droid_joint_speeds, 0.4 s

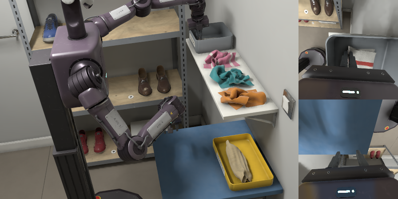R joints 26 23 -49 97 -74 -45 35, 401 3 94, 9 34 -94, -100 0 -9, 50. L joints 105 27 -128 28 -81 24 -1, 656 459 350, 10 17 -98, 99 -5 9, 4. Torso joints 858. Base. Camera 240 -1318 1207, 4 82 -57, 99 -12 -9

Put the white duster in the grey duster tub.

[0.00, 0.00, 0.00, 0.00, 0.00, 0.00, 0.00, 0.54, 0.04, 0.11, 0.08, 0.19, 0.02, -0.11, 0.05, 0.83, 0.000, 0.000, 0.000, 0.000]
